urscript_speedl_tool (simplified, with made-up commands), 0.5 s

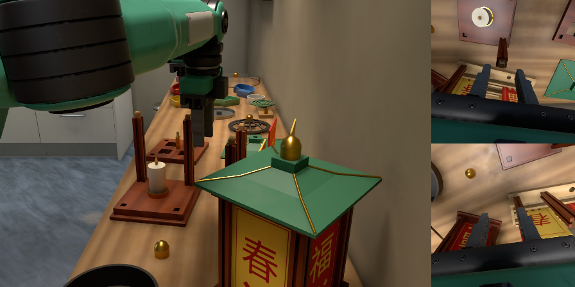R -25 251 696, -1 100 0, 28 0 96, 45. L -64 228 872, 1 100 0, 20 0 98, 40. Base. Camera 472, 0 36 93, 100 0 0

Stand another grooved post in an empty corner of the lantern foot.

right: speedl(in_tool([-0.081, 0.072, -0.015, 0.00, 0.00, 0.00]), a=5)
right: rq_move(150)
left: speedl(in_tool([-0.072, 0.078, -0.006, -0.01, -0.01, 0.95]), a=5)
left: rq_move(177)
set_base([0.000, 0.000, 0.000])
